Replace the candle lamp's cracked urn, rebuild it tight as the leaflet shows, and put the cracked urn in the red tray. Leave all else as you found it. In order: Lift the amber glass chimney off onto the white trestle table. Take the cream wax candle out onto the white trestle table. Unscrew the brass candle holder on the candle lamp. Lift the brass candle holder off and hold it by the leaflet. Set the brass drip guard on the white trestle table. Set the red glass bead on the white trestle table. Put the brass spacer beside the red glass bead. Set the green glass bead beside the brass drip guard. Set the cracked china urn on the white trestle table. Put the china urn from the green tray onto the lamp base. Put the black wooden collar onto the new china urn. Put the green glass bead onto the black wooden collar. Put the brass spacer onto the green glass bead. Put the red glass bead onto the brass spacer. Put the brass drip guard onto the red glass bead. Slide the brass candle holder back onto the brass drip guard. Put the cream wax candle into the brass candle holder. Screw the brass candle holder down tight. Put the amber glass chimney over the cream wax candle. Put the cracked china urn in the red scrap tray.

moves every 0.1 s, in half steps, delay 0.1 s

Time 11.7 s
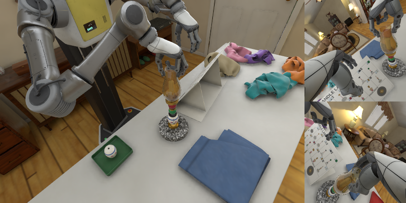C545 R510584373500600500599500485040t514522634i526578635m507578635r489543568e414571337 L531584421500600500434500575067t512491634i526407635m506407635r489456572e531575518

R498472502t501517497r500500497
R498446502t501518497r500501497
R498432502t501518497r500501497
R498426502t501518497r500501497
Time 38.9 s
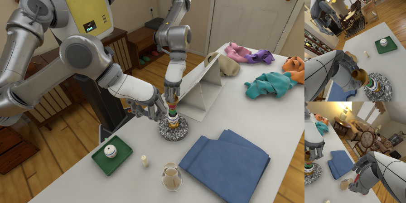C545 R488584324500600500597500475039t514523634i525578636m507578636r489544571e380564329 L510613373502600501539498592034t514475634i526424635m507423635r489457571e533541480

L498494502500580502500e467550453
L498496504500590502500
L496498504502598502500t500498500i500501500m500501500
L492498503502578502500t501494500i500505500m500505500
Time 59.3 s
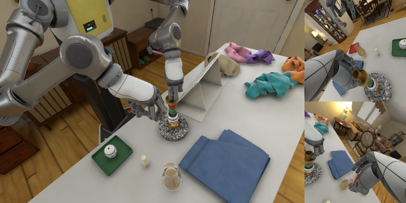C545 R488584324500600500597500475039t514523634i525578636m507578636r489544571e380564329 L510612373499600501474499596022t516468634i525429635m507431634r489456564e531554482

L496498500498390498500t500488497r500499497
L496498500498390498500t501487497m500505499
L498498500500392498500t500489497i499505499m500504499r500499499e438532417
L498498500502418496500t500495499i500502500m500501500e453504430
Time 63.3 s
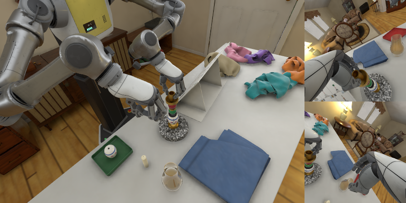C545 R488584324500600500597500475039t514523634i525578636m507578636r489544571e380564329 L510611373499600500407499536022t515470634i526431635m506432635r489454560e519561466

L498496502502474498500t500500499r500501501
L500496502500490498500i500499500m500499500e493492487
Lt500501500i500498500m500499500
Lt500501500m500498500
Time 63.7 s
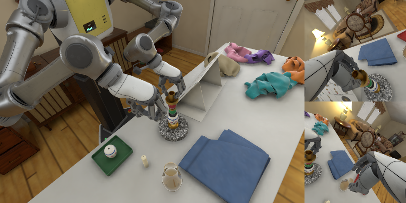C545 R488584324500600500597500475039t514523634i525578636m507578636r489544571e380564329 L510611373500600500403500525025t515471633i526430635m506430635r489455561e518560463

Lt499503500i500496500m500496500
hold
Li500497500m500497500r500501503
L498498504500506500500i500498500m500498500r500501506
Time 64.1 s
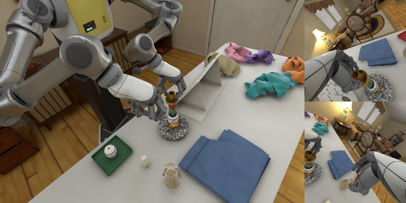C545 R488584324500600500597500475039t514523634i525578636m507578636r489544571e380564329 L509611373500600500403500525032t515474633i526425635m506426635r489455562e517560463

L498500504500518500500r500501506
L500500504500546500500m500499500r500501506
L500498504500578500500e546474556
L502496504500598502500r500500503
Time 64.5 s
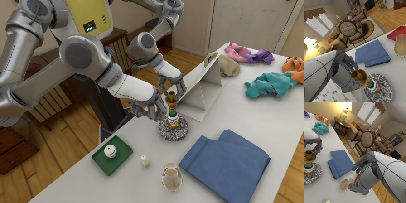C545 R488584324500600500597500475039t514523634i525578636m507578636r489544571e380564329 L509612372501600501418500557034t515474633i526424635m506424635r489457570e523557470

L502498506500604502500e549462568
L500498504498606502500
L498496502498606504500
L498496504498598504500e521430514
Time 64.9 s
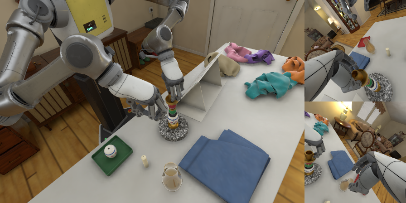C545 R488584324500600500597500475039t514523634i525578636m507578636r489544571e380564329 L509612373501600502483498598034t515474633i526424635m506424635r489457571e532548481

L500494502498584504500e511410493
L502492502498574502500
L506492502498570502500
L502494502498568502500e488522477
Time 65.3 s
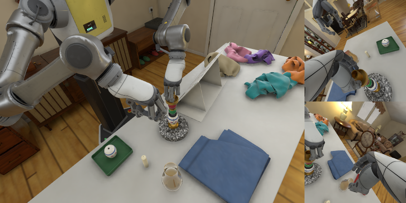C545 R488584324500600500597500475039t514523634i525578636m507578636r489544571e380564329 L510612373502600501535498594034t515474633i526424635m506424635r489457571e533534479

L498494502500570502500e480570474
L498498504502582502500
L498498504502594502500t500501500
L494496502500580502500t500498501i500504500m500504500
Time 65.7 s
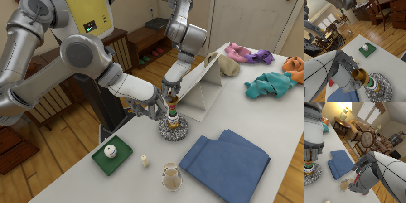C545 R488584324500600500597500475039t514523634i525578636m507578636r489544571e380564329 L510612373501600500581499559034t515474633i526424635m506424635r489457571e529542473

L492496501500550502500t500497501
L496496506502516500500i500504500m500504500
L498496506502488500500t501495500i500504500m500504500
L502498506502454500500t500497499i500501500m500501500e524492534
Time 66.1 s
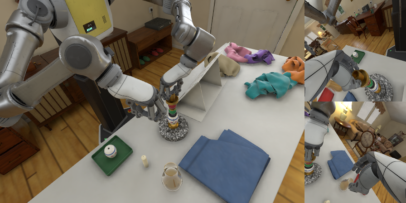C545 R488584324500600500597500475039t514523634i525578636m507578636r489544571e380564329 L509611372500600500594500534027t515472634i526428635m506428635r489457571e522545463

L502498504500422498500t501493498i499502499m500502499r500500499
L500498504498412498500t501489497i499504499m500504498r500500497
L498498504498418500500t501487497i499507498m500505498
L498496504498422502500t501488497r500500497
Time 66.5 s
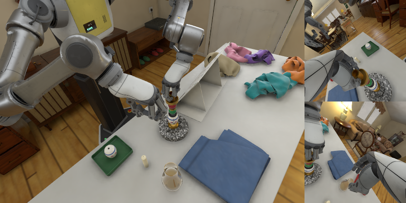C545 R488584325500600500597500475039t514523634i525578636m507578636r489544571e380564329 L510612373501600502557498582022t516468633i526429635m506430634r489456569e532539476

L494498504498424502500t500488497i499507498m500505498r500500497e513522539
L494496502496422500500t500488497r500500497e502580534
L496496502496416500500t500488497r500499497
L496498502496408500500t501487497m500505499r500499497
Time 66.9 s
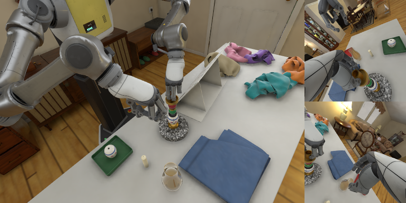C545 R488584324500600500597500475039t514523634i525578636m507578636r489544571e380564329 L510612373500600501500499600021t516468634i526430635m507431634r489456565e533549483

L496496502498402498500t500488497r500499497
L496496500500400498500t500488497r500499497
L496498500500400498500t500488496
L498498500500400498500t500488497i499506499r500499498e451522428
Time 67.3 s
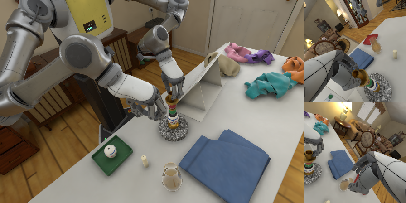C545 R488584324500600500597500475039t514523634i525578636m507578636r489544571e380564329 L510611373499600501439499579021t515468634i526430635m507431635r489455562e528559479

L498496500500418496500t500494498i499503499m500502499r500499500
L498496500500448496500t500499500i500499500m500499500r500501501e469502454
L498496500500482498500t500501500
L500496502500508498500i500499500m500499500r500501501
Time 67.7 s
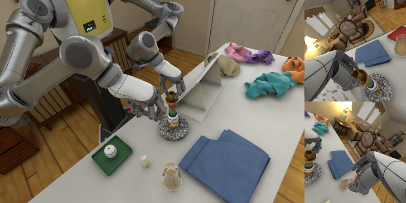C545 R488584324500600500597500475039t514523634i525578636m507578636r489544571e380564329 L509611373499600500408499540024t515470634i526430635m507430635r489455561e519563467

L500498504500542498500i500498500m500499500
L500498504500578500500t500501500m500498500
L500498504500596502500t499503500i500496500m500496500e548466562
L500496504500602502500t499503500i500498500
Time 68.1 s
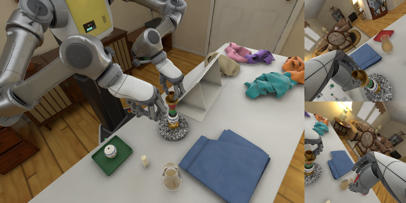C545 R488584324500600500597500475039t514523634i525578636m507578636r489544571e380564329 L509612373500600501432499573027t515472634i526428635m507428635r489455562e524560473

L500496504498602502500i500498500m500497500r500500502
L500498504498604502500m500498500r500501505e530436528
L502496504498596502500t500501500i500499500r500501506
L504494502498586504500r500501506
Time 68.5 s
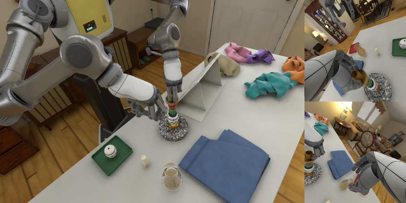C545 R488584324500600500597500475039t514523634i525578636m507578636r489544571e380564329 L509612373502600501511499599033t515474634i526425635m507424635r489456567e533545482

L502494502500580504500r500500504
L502494502500578502500
L498494502500580502500r500500501
L498496502500586502500i500499500r500500501
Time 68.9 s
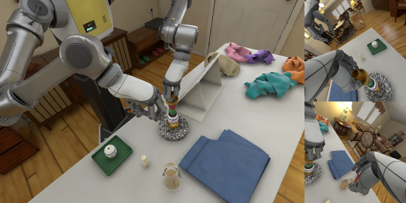C545 R488584324500600500597500475039t514523634i525578636m507578636r489544571e380564329 L510611373501600500566499576034t514475634i526425635m507424635r489456571e531540475

L496496502500596502500
L494496504500584502500t501497500i500502500m500503500
L494498504502556502500t501495500i500503500m500504500
L496498506i500503500m500504500
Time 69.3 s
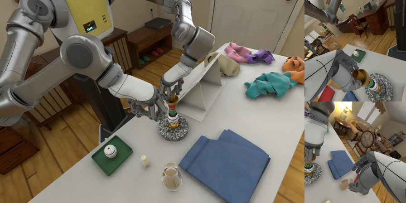C545 R488584324500600500597500475039t514523634i525578636m507578636r489544571e380564329 L510611372500600499596500527030t515472634i526426635m507427635r489456571e521545461

L498498506502494500500t501496500i500503500m500504500
L500498506500460500500t500501500i500503500m500504500e524496528
L500498506500424498500i500503500
L500496506500410498500t500498499i500499500m501500500
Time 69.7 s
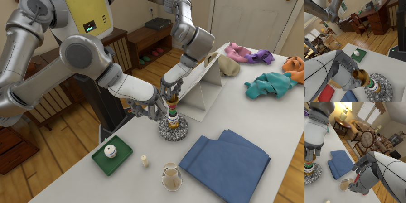C545 R488584324500600500597500475039t514523634i525578636m507578636r489544571e380564329 L510611372501600501585499553026t515471634i526429635m507431635r489456571e527543468

L498496504498414500500t501492499i499501500m500502499r500500499e536456553
L498498502498422502500t501487497i499504499m500505498r500500497
L498498504498426502500t501486497i499506499m499506498
L494498506498432502500t501486496i499506498m500506498r500500497e512520531
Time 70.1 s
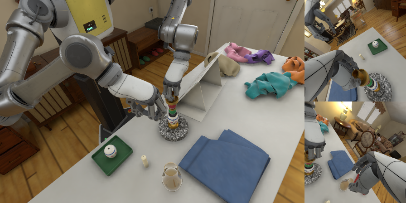C545 R488584324500600500597500475039t514523634i525578636m507578636r489544571e380564329 L510611373501600502545498589022t515469634i526429635m507431635r489456569e532535476

L492498503496432500500t501486496i499506498r500500497e504588534
L494498502496420500500t501486496r500500497e492608525
L494498502498404500500t501486496r500500497
L494498502498396498500t501486497i499506499r500499497
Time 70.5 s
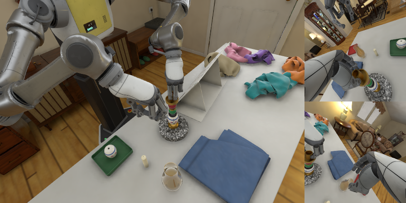C545 R488584325500600500597500475039t514523634i525578636m507578636r489544571e380564329 L510611373499600501480499598021t516468634i526429635m507432635r489456565e532551482

L496498500498396498500t500487497r500499497
L498498500498418498500t500487496r500499497
L498498500500450498500t500487496i499507498
L500498502500476498500t500487496r500499498e486502475
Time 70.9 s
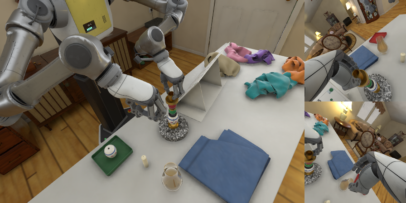C545 R488584324500600500597500475039t514523634i525578636m507578636r489544571e380564329 L509611373499600500428499570021t516468634i525429635m507432635r489455561e525560474

Lt500487496
Lt500487496r500499499
Lt500487496
Lt500486496r500499500
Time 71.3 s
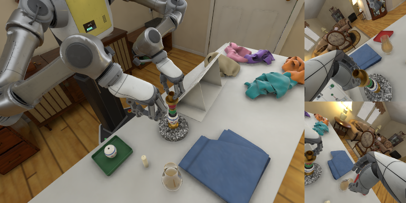C545 R488584324500600500597500475039t514523634i525578636m507578636r489544571e380564329 L509611373500600500426500567021t516468634i525429635m507432635r489454560e525560473

L498496502t501482495i499509498m500507498
L500492502t501481494i499510497
L500490502t500481494
L498488502t500481494
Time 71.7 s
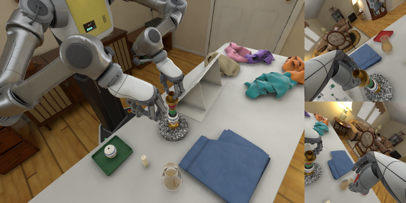C545 R488584324500600500597500475039t514523634i525578636m507578636r489544571e380564329 L510610373500600500426500567020t516467634i526429635m507432635r489453560e525559473

Lt500481494
L500496504t500482494
Lt500485496i498508498m499505498
Lt499488497i498507498
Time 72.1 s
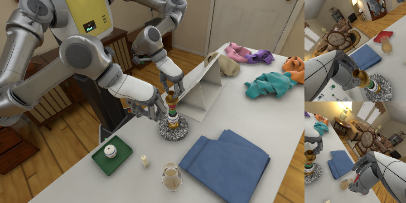C545 R488584324500600500597500475039t514523634i525578636m507578636r489544571e380564329 L509609373500600500426500567020t516467634i526429635m507432635r489453560e525559473

Rt500501500 L500496504t499488497m500504498
R506506523t500497500i500503500m500503500 L501480510t499487496
R519516547t499494500i500507500m500506500 L507456521t499487496
R529526570t498491500i500510500m500509500 L519444547500502500500t499485496i499508498m500505499
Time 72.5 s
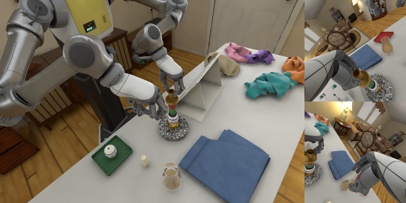C545 R490586329501600500597500475044t514521634i525581636m507581636r489544571e382566330 L510605374500600500426500567021t516467634i525429635m507432635r489453560e527557475

R536532587t498489500i500510500m500510500 L531446574500506500500t500484495i499509497m500506498e540468563
R539536597 L539454591500506500500t500482494i499511497m500507497e544466583
R541538599 L541458595502506500500t500482494
R539538595 L539462595502508500500t500482494
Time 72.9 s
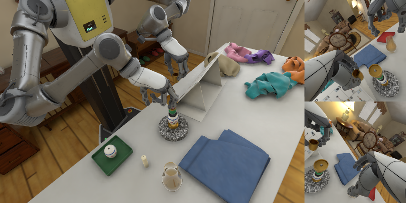C545 R499594348500600500597500475064t512510634i525591636m507591636r489544571e393576335 L518595392501600500429501570020t516467634i526429635m507432635r489453560e536551492

R537538593 L537464593502508502500t499482494
R535540591 L539464595502506502500t499482494
R534542587 L539462595502506500500t499482494e516464607
R525542568m500501500 L534468585502506500500t499482494e509464595
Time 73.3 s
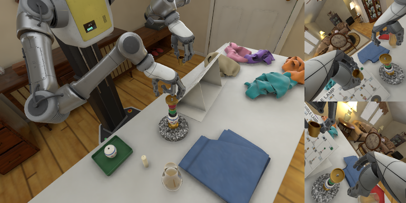C545 R507604367500600500597500475065t512510634i525591636m507591636r489544571e405585343 L527587412501600500433501574020t516467634i526429635m507432635r489453560e540545515

R515542541 L527474566t499482494
R505530518 L515484539500502500500t499482494
R500512504 L503492512500502500500t499482494
Lt499482494
